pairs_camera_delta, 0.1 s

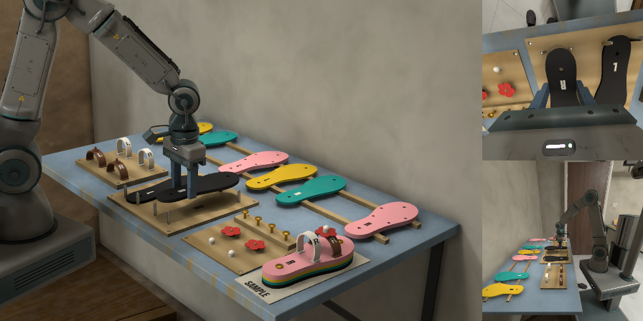R -133 67 1596, -3 93 37, -62 -30 72, 53. Base. Camera 719, 3 -93 -37

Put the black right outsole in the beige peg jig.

position x=-1 y=+5 z=-5 rotation rx=-0.1 ry=+0.1 rz=+0.0 grip=-6 | base forward=+0 left=+0 turn_left=+0.0
